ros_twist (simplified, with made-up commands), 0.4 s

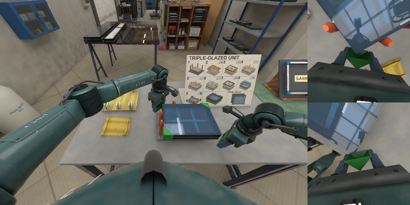R 339 -308 85, 12 13 -98, 71 -71 -1, 57. L 537 -29 89, -3 -2 -100, -70 71 1, 58. Base. Head 0 45. Camera 111 0 548, 71 0 -71, 0 -100 0

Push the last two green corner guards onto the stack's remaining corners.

right_twist: {linear: {x: 0.008, y: 0.009, z: 0.000}, angular: {x: 0.00, y: 0.00, z: 0.00}}
right_gripper: {position: 0.046}
left_twist: {linear: {x: -0.004, y: -0.015, z: -0.004}, angular: {x: -0.01, y: 0.00, z: 0.00}}
left_gripper: {position: 0.046}
cmd_vel: {linear: {x: 0.000, y: 0.000}, angular: {z: 0.000}}
head: {pan: 0.00, tilt: 0.00}
